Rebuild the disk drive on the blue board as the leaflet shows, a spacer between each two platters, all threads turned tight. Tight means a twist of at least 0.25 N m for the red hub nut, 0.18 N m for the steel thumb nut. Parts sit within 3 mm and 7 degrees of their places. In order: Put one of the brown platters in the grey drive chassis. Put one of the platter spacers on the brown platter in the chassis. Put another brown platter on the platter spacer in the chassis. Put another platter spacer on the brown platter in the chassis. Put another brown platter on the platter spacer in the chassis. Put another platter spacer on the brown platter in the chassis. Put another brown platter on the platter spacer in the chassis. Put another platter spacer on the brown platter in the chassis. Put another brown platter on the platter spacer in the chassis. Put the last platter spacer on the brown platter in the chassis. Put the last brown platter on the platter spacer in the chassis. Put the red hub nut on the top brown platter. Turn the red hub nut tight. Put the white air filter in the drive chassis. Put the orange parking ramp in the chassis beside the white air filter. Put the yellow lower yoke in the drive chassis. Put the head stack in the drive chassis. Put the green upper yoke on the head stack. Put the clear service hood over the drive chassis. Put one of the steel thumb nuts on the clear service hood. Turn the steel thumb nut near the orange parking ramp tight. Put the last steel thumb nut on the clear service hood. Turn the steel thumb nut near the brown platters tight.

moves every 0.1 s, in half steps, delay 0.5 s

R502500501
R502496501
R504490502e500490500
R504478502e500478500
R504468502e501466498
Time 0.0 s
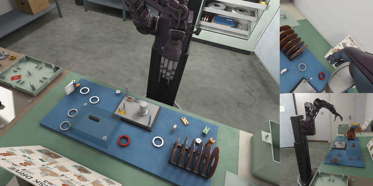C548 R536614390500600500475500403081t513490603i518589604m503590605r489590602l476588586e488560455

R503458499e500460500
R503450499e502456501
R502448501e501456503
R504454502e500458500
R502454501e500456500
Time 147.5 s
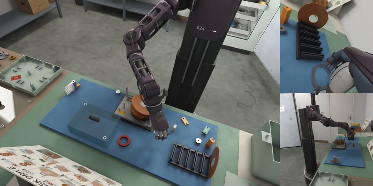C548 R528668354500600499548500412046t513510605i518569605m503568605r490562602l477564592e498612434

R464516589503472499500
R474524565503478499500
R486532538501488498500
R494530517500494500500
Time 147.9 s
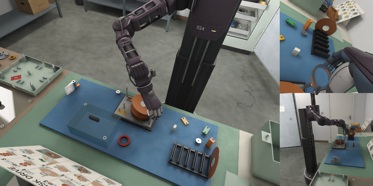C548 R519660374499600499566500425046t513510605i517569605m503568605r490562602l477564592e485605450

R499516506t499513498
R502504501
hold
hold
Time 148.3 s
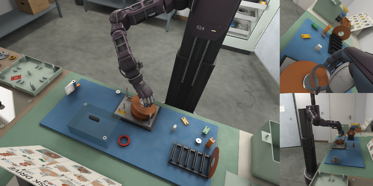C548 R512664389500600500578500437046t513510605i518569605m503568605r490562602l477564592e479604465

hold
R504506502497500501500t502512499m501495499
R504514502493500501500
R503518504
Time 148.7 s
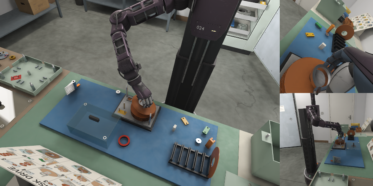C548 R511668392500600500579500439046t512510604i518569605m503568605r490562602l477564592e480605466

R502520501e501504498
R503524499
R503526499
R502518501
hold
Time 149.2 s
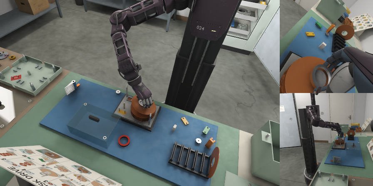C548 R512669392500600498579499439046t512510604i518569605m503568605r490562602l477564592e480606467

hold
Rt500510499i500494499m500497499
Rt500503500i500498500m500499500
Rt500499500i500501500m500501500r500501500l500501500
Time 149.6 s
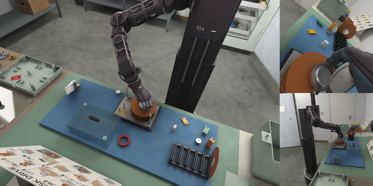C548 R512673392500600497579498439046t512510604i518569605m503568605r490562602l477564592e480608466

Rt500497500i500503500m500503500r500504500l500504500
Rt500495500i500505500m500505500r500506500l500505500
Rt500492500i500508500m500508500r500513500l500512499
Rt500492500i500504500m500506500
Rt501493500m500503500
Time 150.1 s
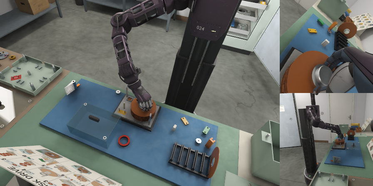C548 R512675392500600497579498439047t512510604i518569605m503568605r490562602l477564592e481608466

R502498501r500503500
R502484501
R503470499
R503464499t500503500
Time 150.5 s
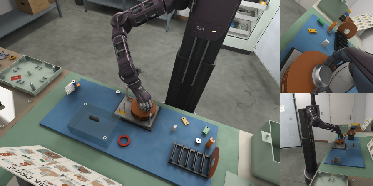C548 R512675392500600497579498439056t512506604i518575605m503573605r490569602l477571592e481608466

R504470502
R504482502t499503500
hold
hold
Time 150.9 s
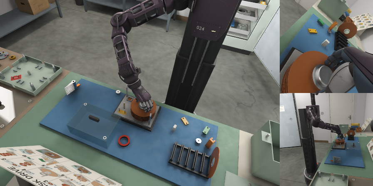C548 R511674392500600497579498439065t513499604i518576605m503576605r490576602l477577591e480607466

hold
Ri500501500
Rt500497500i500504500m501502500r500494500l500499500
Rt500493500i501509500m501506500r500474492l502484502
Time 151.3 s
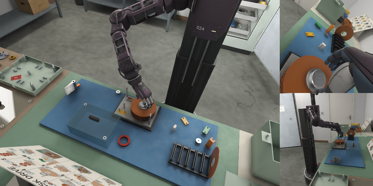C548 R512668392500600497579498439062t513501604i518576605m503576605r490576602l477577591e479605467

Rt500489499i502510499m502511500r501459472l504463493
Rt500490499i502506500m502511500r502466458l505457471
Ri501505499l503473461
hold
Rm500501500l500501485
Rr500500496l501500495
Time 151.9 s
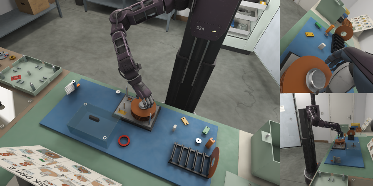C548 R512668392500600497579498439065t512500604i518579605m503577605r490573602l477576591e479605467

R510488494t500516501i500488501m500488500l501500497
R525472485495498502500
R551464467489494504500t500514501i500488500m500489500
R582472448485492508500t500511500i500490500m500488500
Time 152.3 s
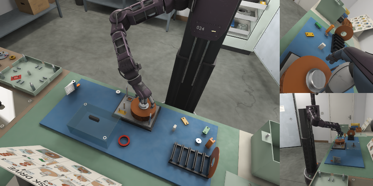C548 R512668392500600497579498439081t512489603i520589604m506589605r492534560l482532556e479605467

R602482434480490508500t500514500i500489500m500488500
R610488428478488509500t500513500i500488500m500488500e533520425
R610490428478488509500t500511500i500489500m500488500
R609490430478490509500t500510500i500488500m500488500
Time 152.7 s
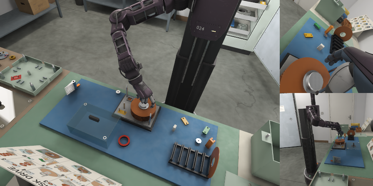C548 R513665390499600495580498439066t512501605i520579606m506580605r492534556l482532551e479604466

R609490430478490509500t500502500i500496500m500496500
R607490429478490509500t501507498i500495499m500496499r500500499l500500499
R607490429478488509500t500503500i500495500m500495500
R609492430478488509500t501506499i500495499m500496499
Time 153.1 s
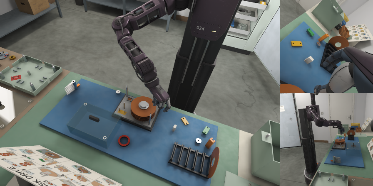C548 R532661378495598483584495446039t512515605i520566606m506567605r492533556l482532550e484608454

R609492430478490509500t501513496i499492498m499493497r500500498l500501498
R606494431478490509500t500502499i500498499m500498499r500501500l500500501
R595496435480490510500t501507498i500496499m500495499r500501499l500500499
R579500442483492507500t500497501i500502501m500502501r500500501l500500501
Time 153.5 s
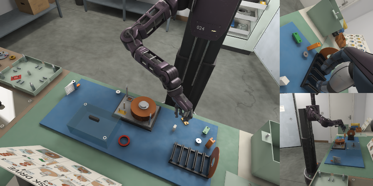C548 R551659364491595469588493452022t512522605i520557606m506558606r492533556l482532550e496613437

R554510452487494505500t501506498i500498499m500498499r500500499l500500499
R524524463492496503500t499493502i500503501m500503501r500500501l500500501
R505524476495498502500r500500501
R498514490497500501500m500502502
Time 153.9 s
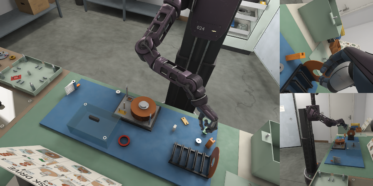C548 R576657347487587453592492461004t513533602i519549604m505551603r492534554l482533549e514616423

hold
hold
hold
R502500501
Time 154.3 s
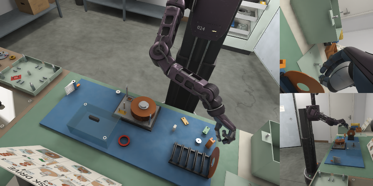C548 R588659336486582445594493467003t514534602i519549604m505550603r492534554l482533549e528616416

R501502498
R500514491
R496526485
R495530482
R494526484500502500500
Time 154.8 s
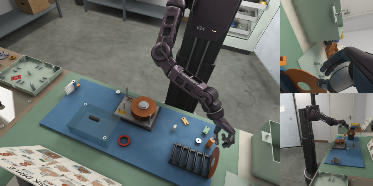C548 R587661335486582444594493467013t512526604i520552605m505552605r492534555l482533550e529616416

R495514491
hold
R502500501
hold
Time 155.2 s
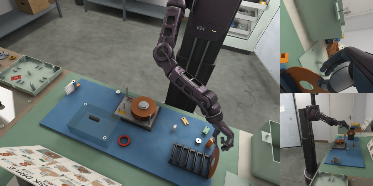C548 R587665332486582444594493467013t512526604i520552605m505552605r492534555l482533550e531616415

hold
hold
hold
R503500504
R502500505
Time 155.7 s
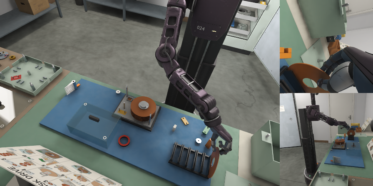C548 R586668330486582444594493466013t512526604i520552605m505552605r492534555l482533550e533617415

hold
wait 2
Rt500504501i500496501m500495500
hold
Rt500505500i500495500m500494500
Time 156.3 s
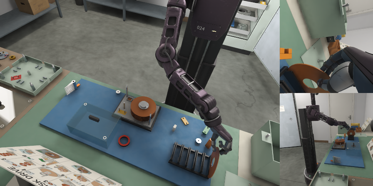C548 R586668331486582444594493466013t512526604i520552605m505552605r492534555l482533550e533617415

Rt500506499i500493499m500494499
Rt500506500i500493500m500494500
Rt500505500
Rt501505498i499498499m500498499
Rt502514494i498495497m499494496r500500498l501500498
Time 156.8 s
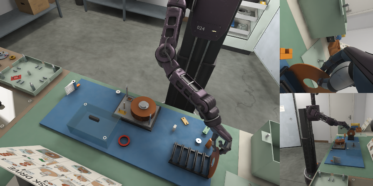C548 R586668331486582444594493466008t513529605i520550606m505549606r492534555l482533550e533617415

Rt503523489i497490495m499490493
Rt503523488i498489495m499489493r500500497
Rt503523489i498488495m499488493l501500498
R502480501r500500498
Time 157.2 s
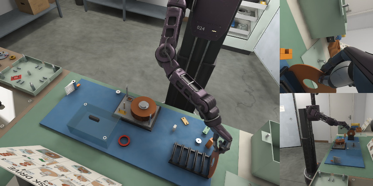C548 R586668331486582444594493466000t512532606i520544606m505544606r492534555l482533550e533617415

R502448501r500500498l500500498
R493424510497496505500r500500498l500500498e460466492
R479420525496490513500
R461432545492482525500t502523489r500500498l500500498
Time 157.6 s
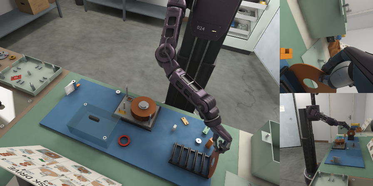C548 R586668331486582444594493466000t513534604i519544605m506544605r492534554l482533548e533617415

R441456567491474538500
R428478581488468548500
R421494587487464551500t501523489r500501498l500501499
R418500587487464551500
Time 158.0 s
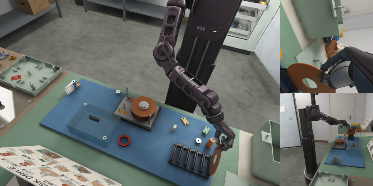C548 R585659331485581443594494467000t513534604i522543605m502543605r492534551l482533546e529613414

R418502589487464551500i495488494m502489493
R418502589486464553500
R418504589486464553500
R417504587486464553500m498490495r499501499l500501499
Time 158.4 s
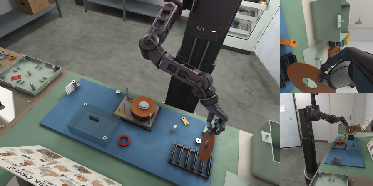C548 R574649343477572435597515483000t513534604i522543605m502542605r492534549l482533544e512606418

R417504587488464554500
R417504587488464554500
R417502587486464553500m502487492r500501500e448466590
R414502588486464553500e453470604
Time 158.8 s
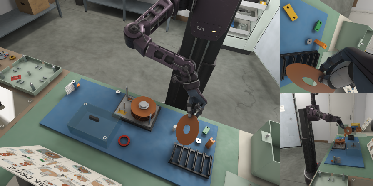C548 R557649360472555421587549503000t513533604i523541604m506543605r492534548l482534543e496600429

R415502586486464553500
R418508583487466551500t502524488i494489494m501488493
R425516579487468547500
R438534566488474539500
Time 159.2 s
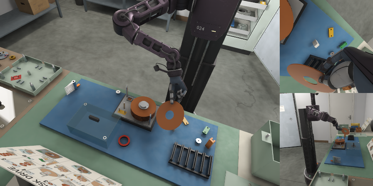C548 R539649377477536410561577516000t512533604i522541604m501543605r491535547l482535542e483594445

R453556547493480530500t503525488i498490495m500490494
R474568527496488518500
R490566511
R501550503499500502500
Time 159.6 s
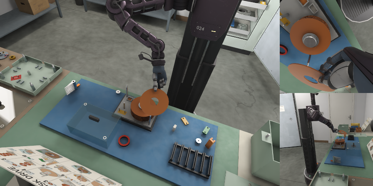C548 R524649393489522403529594518000t512533604i522541604m504543605r491536547l482535542e475589468

R503524499
hold
hold
hold
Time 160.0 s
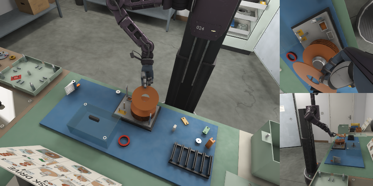C548 R512657405502514401502599514000t512533604i518542605m504542604r491536547l482535542e474591481

hold
hold
R502498496
hold
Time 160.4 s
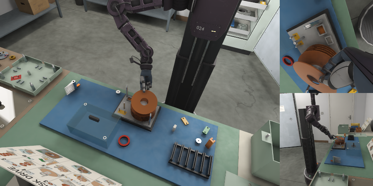C548 R511665405503513401500599513000t512534604i518543605m504542604r491536547l482535542e475594480

hold
hold
R499508497493500501500t502524488i499489495m500491495
R498516499486500502500
R500518500488500501500
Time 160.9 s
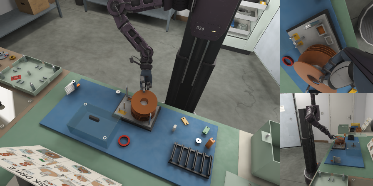C548 R511665406503513401500599513000t512534604i518543605m504542604r491536547l482535542e475594479

R502512501
R503510499i495489495m501489494
R504514500
R502510501
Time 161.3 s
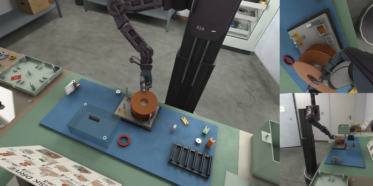C548 R511666405503511401500599511000t512533604i519543605m504542604r491536547l482535542e475595479

R501504503i502490496m501491495
R500500504
R502500505
R502502505496500500500t500524488i498488494m498493496
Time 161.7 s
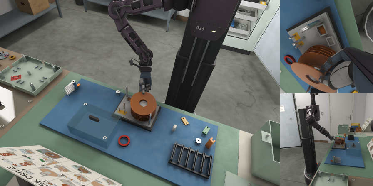C548 R511669405503506400499600506000t512533604i520542605m503543604r491536547l482535542e476598479

R503506504491500500500
R501514503483500499500
R502518501477500498500i502489496m500491496
R502514501480500499500
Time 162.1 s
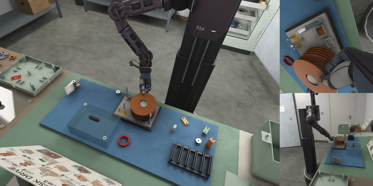C548 R511670405502506400499600506000t513534604i517544605m505542604r491536547l482535542e476599479

hold
R503500499t500524488i498489495m497492496
hold
R502498496503500499500
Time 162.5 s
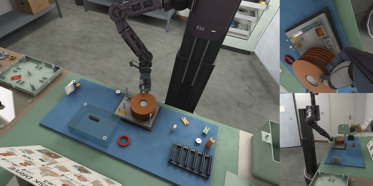C548 R511671406502500400500600500000t512534604i514544605m504543604r491536547l482535542e477601480

R502488496517500501500m499490494e491474491
R503474495528500502500
R504466491521500501500
R504466491511500501500
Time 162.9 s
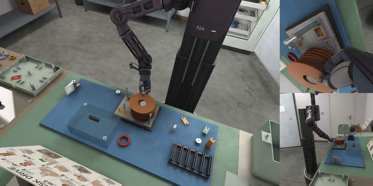C548 R511673407502491400500600491000t513534604i520543605m507543605r491536547l482535542e478605481

R503478495
R503490499
hold
hold
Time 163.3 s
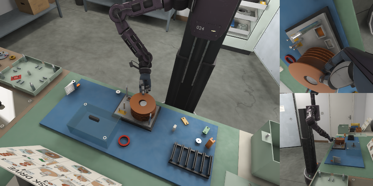C548 R511672406502499400500600499000t512534604i519543605m505543605r491536547l482535542e477600479

R505502498510500498500
R507504499521500499500
R508504497516500499500
R505506498
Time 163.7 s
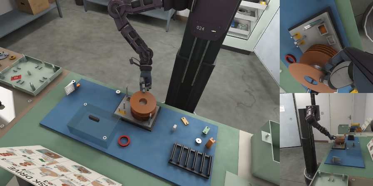C548 R511666405502507400499600507000t512534604i519543605m505543605r491536547l482535542e476597480

R503510499
R502514501
hold
R501504503
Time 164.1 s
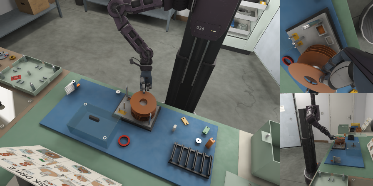C548 R511667405502513401500599513000t512534604i519543605m505543605r491536547l482535542e475595478

R503500504
R502500505
R502502505497500501500
R502506505491500500500
